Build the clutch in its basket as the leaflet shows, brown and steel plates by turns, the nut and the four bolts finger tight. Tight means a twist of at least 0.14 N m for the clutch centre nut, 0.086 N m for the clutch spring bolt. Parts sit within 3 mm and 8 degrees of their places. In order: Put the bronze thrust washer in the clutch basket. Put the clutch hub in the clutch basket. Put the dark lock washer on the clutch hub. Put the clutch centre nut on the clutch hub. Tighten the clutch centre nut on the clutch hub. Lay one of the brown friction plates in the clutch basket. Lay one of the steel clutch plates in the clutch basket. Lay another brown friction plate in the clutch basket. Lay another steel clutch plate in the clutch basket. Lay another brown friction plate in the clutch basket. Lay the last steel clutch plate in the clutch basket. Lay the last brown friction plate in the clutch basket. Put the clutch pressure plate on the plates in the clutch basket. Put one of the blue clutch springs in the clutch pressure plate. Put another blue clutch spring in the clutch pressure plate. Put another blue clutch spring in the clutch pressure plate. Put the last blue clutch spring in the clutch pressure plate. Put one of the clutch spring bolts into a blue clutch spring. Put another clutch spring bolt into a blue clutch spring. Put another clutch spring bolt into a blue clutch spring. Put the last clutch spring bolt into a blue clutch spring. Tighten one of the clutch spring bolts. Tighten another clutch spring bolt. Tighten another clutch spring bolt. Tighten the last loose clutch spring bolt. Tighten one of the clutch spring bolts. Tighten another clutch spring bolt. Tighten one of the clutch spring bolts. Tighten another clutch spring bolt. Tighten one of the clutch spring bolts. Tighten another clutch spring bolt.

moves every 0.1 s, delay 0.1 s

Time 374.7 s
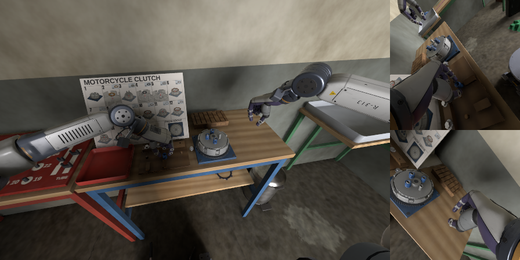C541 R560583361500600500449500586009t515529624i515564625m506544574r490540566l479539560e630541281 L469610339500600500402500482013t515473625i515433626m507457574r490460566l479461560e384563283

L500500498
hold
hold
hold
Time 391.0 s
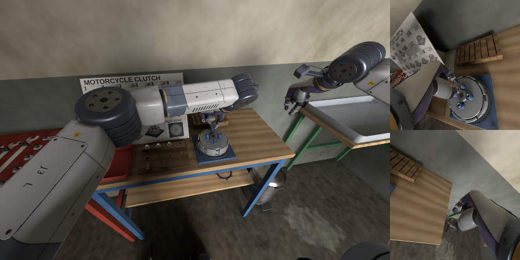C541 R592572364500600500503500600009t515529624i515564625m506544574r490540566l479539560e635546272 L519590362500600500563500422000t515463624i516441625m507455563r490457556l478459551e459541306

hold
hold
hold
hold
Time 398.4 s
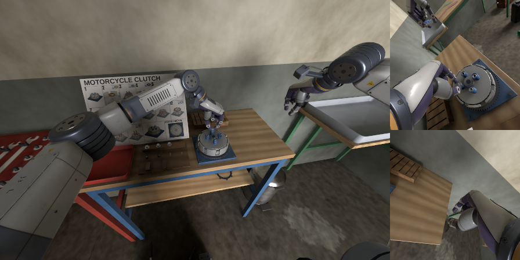C541 R592573364500600500503500600009t515529624i515564625m506544574r490540566l479539560e635546272 L519593362500600500400500490001t516464624i516442625m507455562r490457556l478459551e435557308

Lt500494498i501506498
Lt501499500i500501500
Lt501502500i500498500
Lt501504500i500496500
L500500500t500506500i499494500m500500502r500501502l500501501
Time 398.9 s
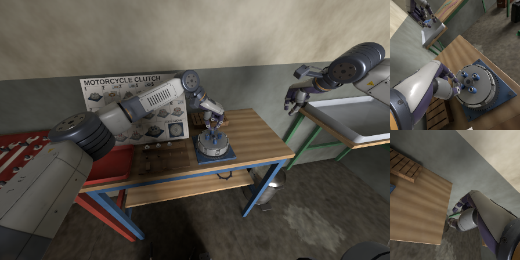C541 R592573364500600500502500600009t515529624i515564625m506544574r490540566l479539560e635547272 L519593362500600500401500490004t516466624i516440625m507455562r490457556l478459551e435557308

Lm500501505r500501504l500501503
Lm500503506
Lm500500505r500501506l501501505
Lm500500503
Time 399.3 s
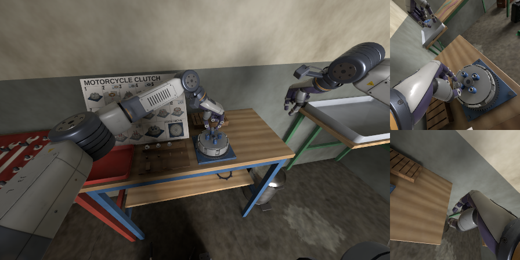C541 R592573364500600500502500600009t515529624i515564625m506544574r490540566l479539560e635546272 L519593362500600500401500490010t515471624i515435626m507457567r490459560l478460554e435557308

Lm500500502r500501505l500500503
L500498500m500500502r500500502l500500502
L500494500m500500502r500500502l500500502
L500490500m500500502l501501502
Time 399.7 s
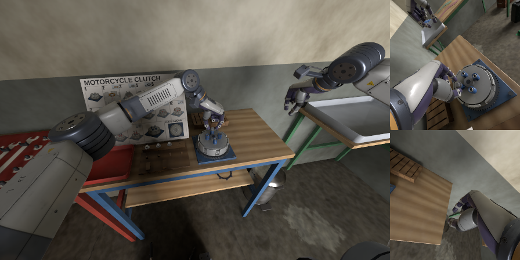C541 R592573364500600500502500600009t515529624i515564625m506544574r490540566l479539560e635546272 L519593362500600500401500490011t515471624i515434626m507457570r490460565l478460558e435557308

L500489500m499500502
L494491499500497500500m499500502
L482495497500490500500m500500502
L470499496500482500500m500500502e459492493
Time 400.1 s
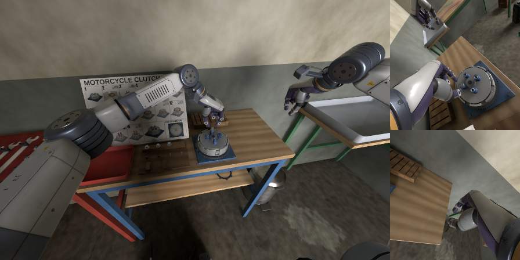C541 R592573364500600500503500600009t515529624i515564625m506544574r490540566l479539560e635547272 L515589362500600500401500484011t515471624i515434626m506457573r490460566l479461559e431555308

L465500495500475500500
L468500494500470500500
L473500495499468500500
L476500496499468500500
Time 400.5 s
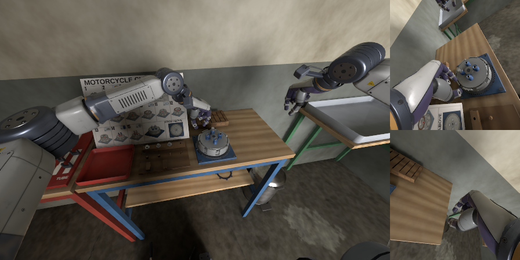C541 R592572364500600500502500600009t515529624i515564625m506544574r490540566l479539560e635546272 L504589360500600500413500451011t515471624i515434626m506457574r490460566l479461559e417551304

L477500496500468500500
L477500496500468500500
L477500496500468500500e487484491
L477500496499468500500e492484493
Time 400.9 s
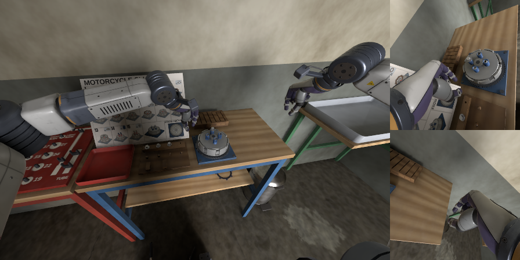C541 R592572364500600500503500600009t515529624i515564625m506544574r490540566l479539560e635546272 L492589358500600500449500414011t515471624i515434626m506457574r490460566l479461559e406543298

L477500497499468500500e496486495
L476502497500468500500
L473508496500470500500
L471517495500473501500
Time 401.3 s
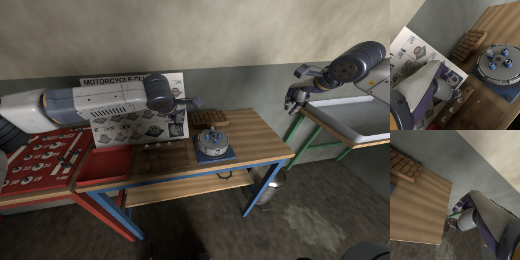C541 R592572364500600500502500600009t515529624i515564625m506544574r490540566l479539560e635546272 L483589356500600500487500401011t515471624i515434626m506457574r490460566l479461559e404539297

L468528495499477501500
L473531496499483500500
L484526497499491500500e494509498
L495515498500497501500
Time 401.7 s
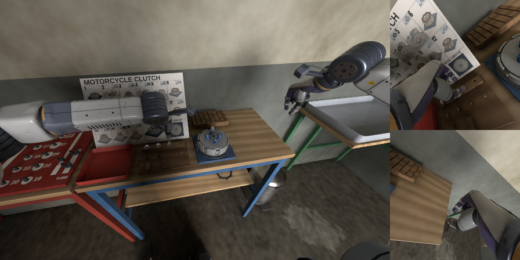C541 R592572364500600500502500600009t515529624i515564625m506544574r490540566l479539560e635546272 L471601354500600499517499402011t515471624i515434626m506457574r490460566l479461559e400543295

L500506500
L501502500500500500500
hold
hold
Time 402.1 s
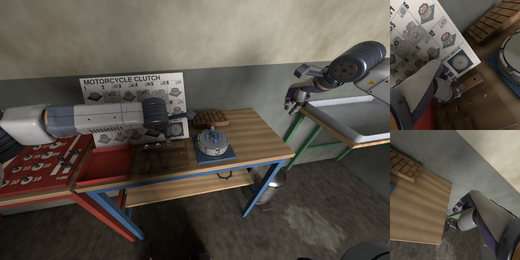C541 R592572364500600500503500600009t515529624i515564625m506544574r490540566l479539560e635546272 L471602354500600500518500402011t515471624i515434626m506457574r490460566l479461559e400544295

hold
L500500500
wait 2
L500503500500503500500
L500505500500507500500
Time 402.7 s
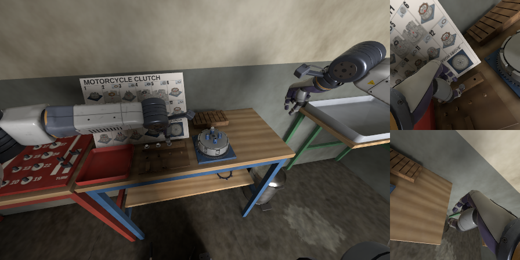C541 R592572364500600500502500600009t515529624i515564625m506544574r490540566l479539560e635546272 L471602354500600500518500402011t515471624i515434626m506457574r490460566l479461559e400544295

L499508500500509500500
L499509500500509500500
L500509500500506500500
L500508500
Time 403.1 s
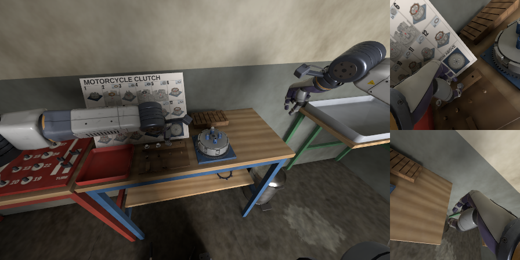C541 R592572364500600500502500600009t515529624i515564625m506544574r490540566l479539560e635546272 L471606354500600500506500400011t515471624i515434626m506457574r490460566l479461559e397546294

L500506500
L500504500
hold
hold
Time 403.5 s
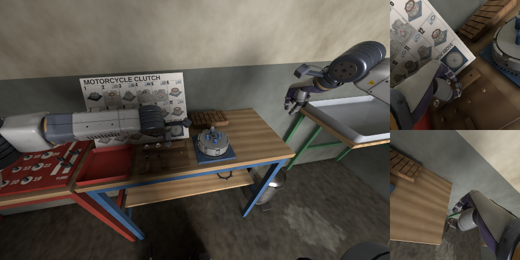C541 R592572364500600500503500600009t515529624i515564625m506544574r490540566l479539560e635546272 L471608354500600500505500400011t515471624i515434626m506457574r490460566l479461559e397548294

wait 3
Lt500495500i501506500
hold
Li501506500
Lt500496500i501506500
Lt499496500i500506500
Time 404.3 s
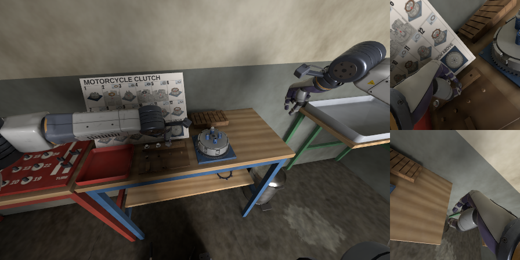C541 R592572364500600500503500600009t515529624i515564625m506544574r490540566l479539560e635546272 L471608354500600500505500400003t515467624i516440626m506457574r490460566l479461559e397547294

Lt499500500i500502500
Lt500496498i500505497m500500499
Lt502491497i502509496m500500497r500500497l500500498
L500501500t502488496i502511496
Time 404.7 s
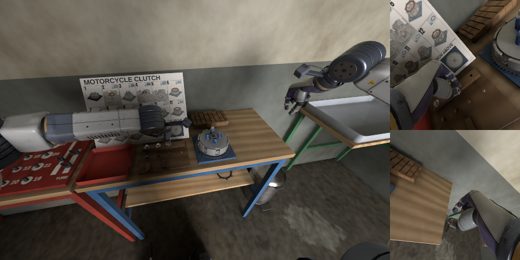C541 R592572364500600500502500600009t515529624i515564625m506544574r490540566l479539560e635546272 L471608354500600500505500400002t515467625i516442626m506457574r490460566l479461559e397547294

Lm500500497l501500497
Lm500500497r500500497l501499497
Lm500500497
Lm500500497r500500497l500500498
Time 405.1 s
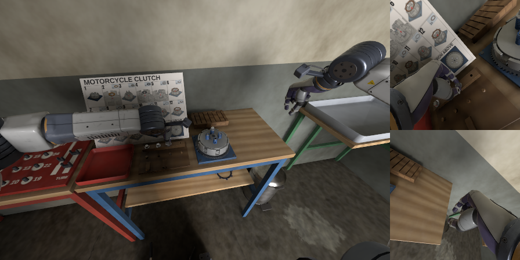C541 R592572364500600500502500600009t515529624i515564625m506544574r490540566l479539560e635546272 L471608354500600500505500400000t515465624i516443625m506457570r490460562l479461556e397548294

Lm500500497r500500497l500500498
hold
Lm500500497r500499497l500499498
L500497499
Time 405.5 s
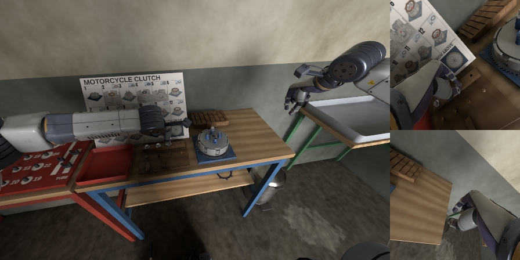C541 R592572364500600500502500600009t515529624i515564625m506544574r490540566l479539560e635546272 L471608354500600500505500400000t515465624i516443625m506456567r490460559l479460553e397547294

L501493499
L502488500m500499498r499499499l500499499
L506484500500498500500
L516482500500493500500e517487509
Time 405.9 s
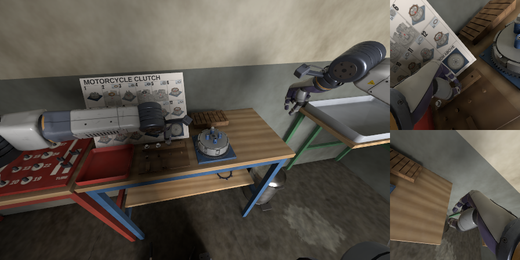C541 R592572364500600500503500600009t515529624i515564625m506544574r490540566l479539560e635546272 L472604354500600500506500400001t515465624i516443625m506455564r490458557l478459552e398545294

L528481500500487500500m500499499r500499499l500499499e532484516
L542479500500482500500e549484522
L552478500500478500500e562485523
L556477500500476500500
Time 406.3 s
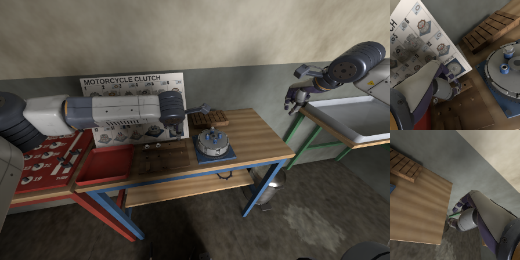C541 R592572364500600500503500600009t515529624i515564625m506544574r490540566l479539560e635546272 L488595354500600500530500405001t515465624i516443625m506454563r490458556l478458551e416539302

L557479500500476501500
L552482500500477501500
L546486499500480500500
L527497499500488500500
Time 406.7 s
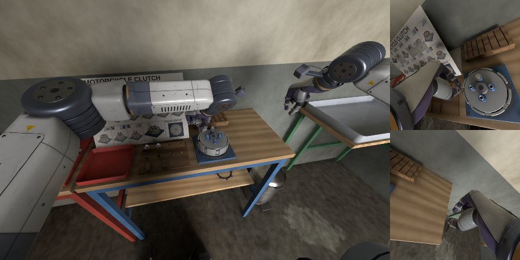C541 R592572364500600500503500600009t515529624i515564625m506544574r490540566l479539560e635546272 L508588354500600500557500418001t515465624i516443625m506454563r490457556l478458551e440537307

L510506500
L500507501
hold
hold
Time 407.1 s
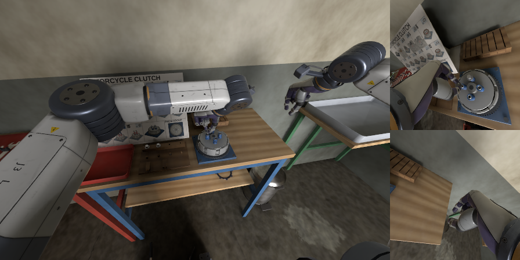C541 R592572364500600500502500600009t515529624i515564625m506544574r490540566l479539560e635546272 L513589354500600500562500422001t515465624i516443625m506454563r490457556l478458551e450538307

hold
hold
hold
hold
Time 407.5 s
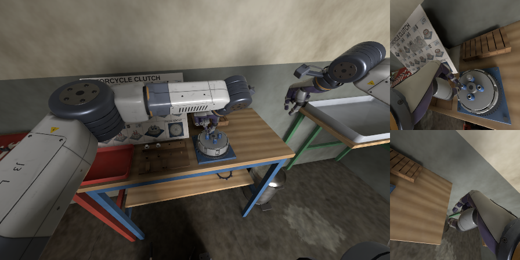C541 R592572364500600500502500600009t515529624i515564625m506544574r490540566l479539560e635546272 L513589354500600500562500422001t515465624i516443625m506454563r490457556l478458551e450538307

L499501501
L499502501
L499502501
L499502500
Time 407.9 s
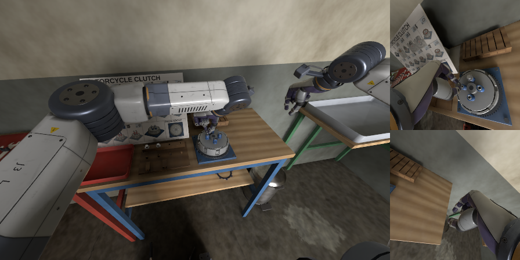C541 R592572364500600500503500600009t515529624i515564625m506544574r490540566l479539560e635546272 L512590355500600500562500422001t515465624i516443625m506454563r490457556l478458551e449538307

L500502500
L500502500e500496499
L500502500e500496499
L500500500e499501500
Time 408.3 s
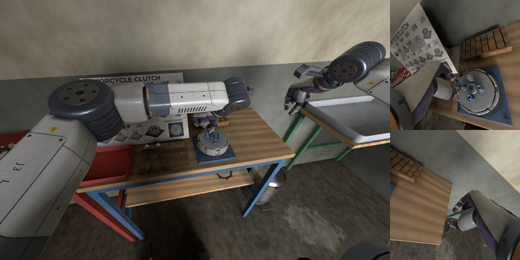C541 R592572364500600500503500600009t515529624i515564625m506544574r490540566l479539560e635546272 L512590355500600500562500422001t515465624i516443625m506454563r490457556l478458551e449537307

Lt503490497r500499500e500504501
hold
hold
hold
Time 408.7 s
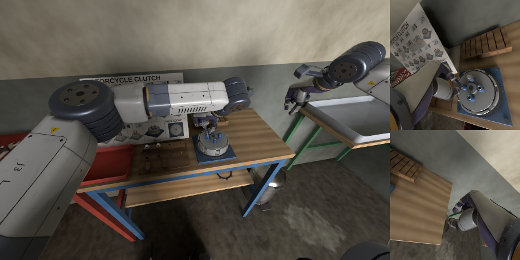C541 R592572364500600500502500600009t515529624i515564625m506544574r490540566l479539560e635546272 L512590355500600500562500422001t516465624i516443625m506454563r490457556l478458551e449538307

hold
hold
L500499500
L500499499
hold
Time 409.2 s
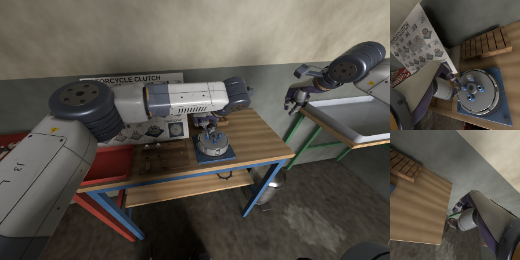C541 R592572364500600500502500600009t515529624i515564625m506544574r490540566l479539560e635546272 L512590354500600500562500422002t516465624i516443625m506454563r490457556l478458551e449538307

L499501499
L499501500
L500502500
L500502500
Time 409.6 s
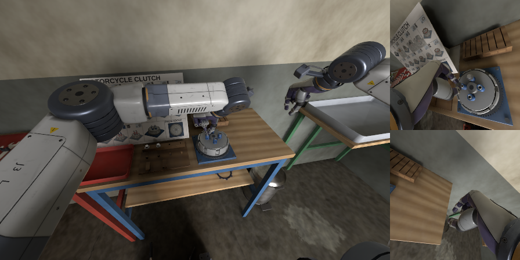C541 R592572364500600500503500600009t515529624i515564625m506544574r490540566l479539560e635546272 L512590354500600500562500422001t516465624i516443625m506454563r490457556l478458551e449538307

L500500500
hold
hold
hold
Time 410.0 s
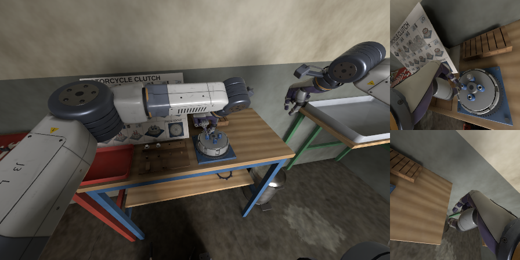C541 R592572364500600500502500600009t515529624i515564625m506544574r490540566l479539560e635546272 L512590354500600500562500422001t516465624i516443625m506454563r490457556l478458551e449538307

hold
hold
hold
Lt500490497
L501499501
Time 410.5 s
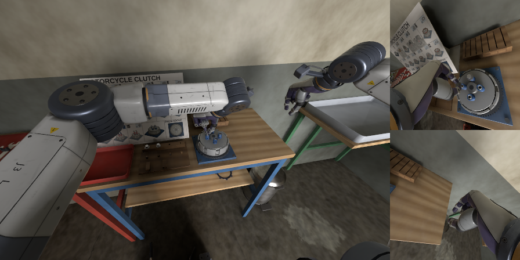C541 R592572364500600500503500600009t515529624i515564625m506544574r490540566l479539560e635546272 L512590354500600500562500422001t516465624i516443625m506454563r490457556l478458551e449538307

hold
L502499502
L502500502
L502501501
